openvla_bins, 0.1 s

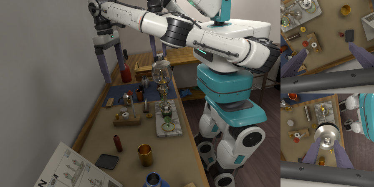R 95 -194 795, 16 87 47, 91 5 -42, 40. L -107 -88 709, 16 87 46, -32 49 -81, 128. Base. Camera 1430, -16 -87 -47

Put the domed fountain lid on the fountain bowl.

127 115 132 128 128 128 80 128 128 128 128 128 128 255 128 128 128
